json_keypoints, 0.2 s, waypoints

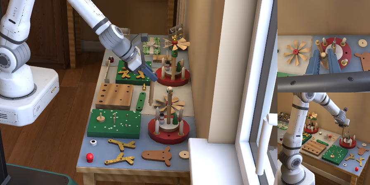R 629 14 231, 66 23 -72, 31 -95 -2, 16. Camera 940 -1465 1052, -21 84 -51, 97 25 2
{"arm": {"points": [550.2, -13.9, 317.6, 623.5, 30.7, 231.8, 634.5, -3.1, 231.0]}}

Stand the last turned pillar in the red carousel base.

{"arm": {"points": [592.9, -60.2, 317.2, 663.8, -8.0, 234.4, 677.6, -34.5, 234.8]}}
